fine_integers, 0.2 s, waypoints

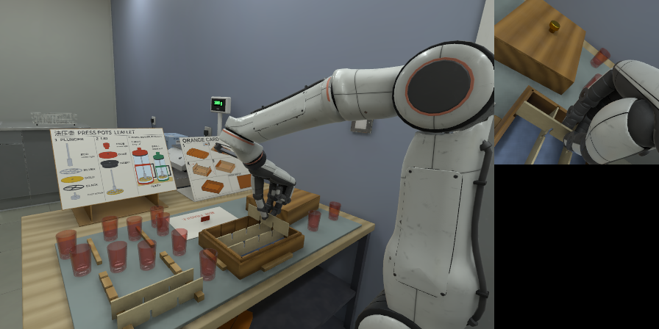R 495 -152 955, -1 -4 -100, -3 -100 4, 0, tips 21 58 176, 34 77 178, 9 77 178, -14 61 79, -31 59 72. Base. Camera 4 405 1278, 71 -66 -23, -67 -74 6
49548,-15219,95547,30978,-443,-105,0,2081,5778,17613,3359,7652,17758,865,7687,17769,-1415,6073,7906,-3103,5939,7175,0,0,0

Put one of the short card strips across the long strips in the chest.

49506,-15227,95149,30983,-452,-101,0,2208,7374,17073,3163,6788,17420,802,6807,17354,-1471,6052,7925,-3044,5933,7180,-2,-21,0
